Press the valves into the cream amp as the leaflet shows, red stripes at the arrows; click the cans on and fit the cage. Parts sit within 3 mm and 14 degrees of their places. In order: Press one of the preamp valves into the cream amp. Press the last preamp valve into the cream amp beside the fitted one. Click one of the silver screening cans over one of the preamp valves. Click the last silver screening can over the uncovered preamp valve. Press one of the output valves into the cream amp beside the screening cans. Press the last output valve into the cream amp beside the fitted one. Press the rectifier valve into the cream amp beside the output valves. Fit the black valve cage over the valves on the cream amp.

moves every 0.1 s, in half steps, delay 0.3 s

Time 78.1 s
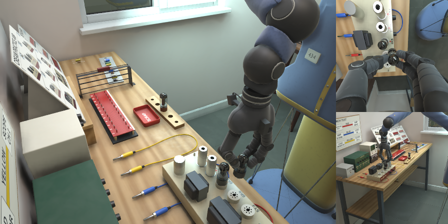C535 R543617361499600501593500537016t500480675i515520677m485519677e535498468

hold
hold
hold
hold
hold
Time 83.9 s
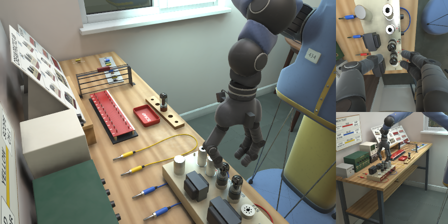C535 R535614365497599489595507532046t500465676i515533678m485533678e527499481

R465502599476508523500e478506626
R465506599481508524500e482512618
R465506599483508523500e488514607
R464508597488510518500e491516597
R463506594501510507500e497512587
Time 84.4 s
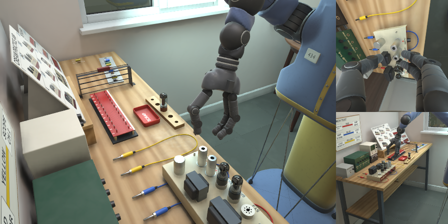C535 R524613393475590465592533521046t500465676i515533678m485533678e519496519

R463508594514510496500e504508573
R461508595523510487500e505506566
R460508592526510482500e505508559
R460508592526510477500e505512555
R460510592527508476500e503512549
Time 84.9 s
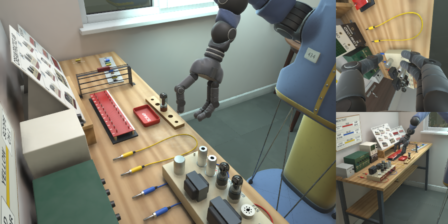C535 R513616420462585463589544511046t500465676i515533678m485534678e518499545

R459510594526508473500e501514544
R459510594524508472500e501516541
R457512593521508473500e498520538
R457514593518506475500e498522538
R463514587513506480500e500522538
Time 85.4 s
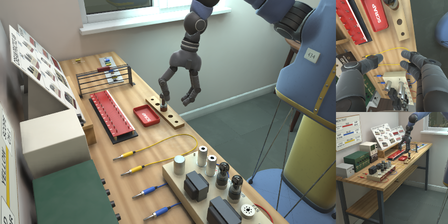C535 R502619447480597486597522511046t500465676i515533678m485534678e520502561

R470514577509504487500e502522539
R479514557e501518532
R485512537503502499500e500516525
R493506517
R500500504
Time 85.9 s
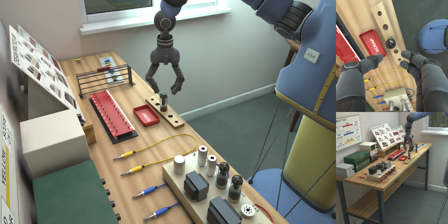C535 R492624471499600499600501508046t500465676i515533678m485534678e520507573

hold
hold
hold
hold
R504496497
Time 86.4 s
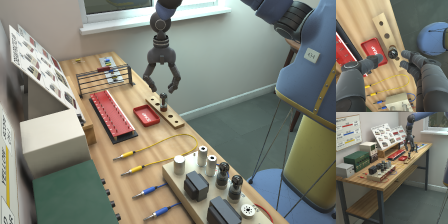C535 R490626477500600500600500507046t500465676i515533678m485534678e521509577

hold
hold
hold
R503510499
R503526499
R502536501
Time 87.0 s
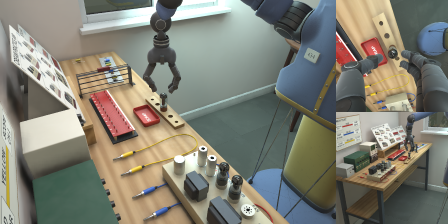C535 R490626477500600500600500507046t500465676i515533678m485534678e521509576

R503536499t500504500i500496500m500496500
R503532499499500502500t500511500i500488500m500488500
R503524499t500511500e493514501
R503512499t500503499i500497499m500497499e497506501
Rt500513496i500490497m500490497
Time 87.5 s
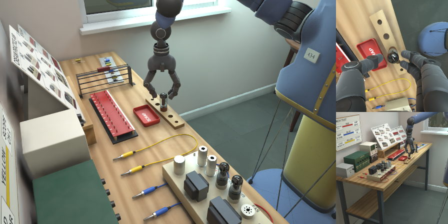C535 R490634477500600500600500507043t500467676i515531678m485532678e518513576

Rt500503499i500497499m500497499
Rt500514496i500489497m500489497
Rt500523491i500481494m500481494
Rt500529487i500477491m500476491
R503494499t500525488i500480492m500479492
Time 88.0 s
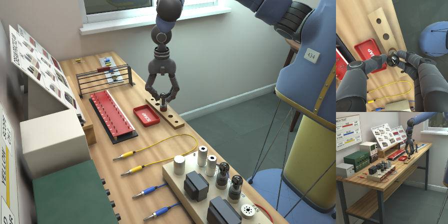C535 R490637477499600499600501507023t500477675i515522677m485523677e518514576

R503478499t500523490i500481493m500480493
R505462496t500520492i500484494m500482494
R515454485498500504500t500518493i500485495m500484495
R528452469496500507500t500517493i500486495
R543450450494500515500t500516494i500487496m500486495e511470488
R552448433490500522500t500515494i500488496e512464482
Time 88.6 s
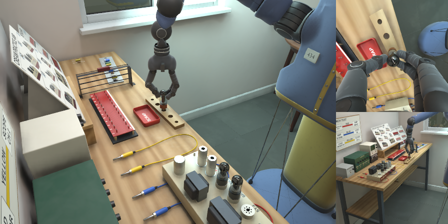C535 R490633477499600499600501507020t500479675i515520677m485522677e519512576

R558448425485500524500t500514495m500487496e512468482
R561452424481500526500t500513495i500489496m500488496e511472483
R558454425479498527500e510474481
R558454425478498524500
R558454422476496523500t500512496i500490497
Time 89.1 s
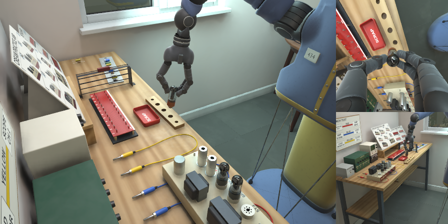C535 R502619460481598490598520506021t500478676i515520677m485522678e522503572

R558458422475492525500m500489497e506478467
R555460423476488523500e506476463
R557458419476486523500e504480459
R554460420478484520500t500511496i500491497m500490496e501486455
R552464419481482519500t500510496i500492497e500488453
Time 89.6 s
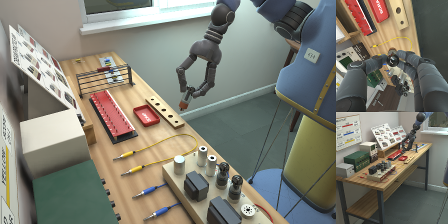C535 R517607438459586469590544503021t500478676i515520677m485522678e525494561

R552464416485480515500m500491497e501488448
R551464414493480510500t500510497i500493498e501490448
R547464412502478501500t500511496i500492497m500490497e504488450
R546466409512478495500t500512495i500491497
R543466407519478490500t500512496
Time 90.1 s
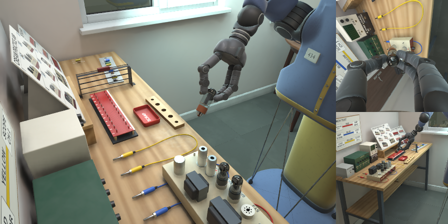C535 R530597415452572449580559508021t500477676i515520677m485522678e527487545

R542472409523478487500e510490430
R538474407525478486500e516488420
R536478408527478487500e517492409
R534484407527480487500e518496398
R530492410526480489500e523500390
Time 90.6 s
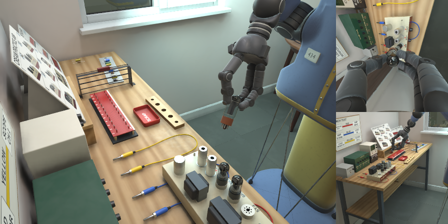C535 R542589390468582453580550533021t500478676i515520677m485522678e531481525

R524500409526480489500e528506384
R518510407526480489500e534512373
R512526406528482490500t500511496i500492498m500491497
R505544410528482490500
R495564425525482491500
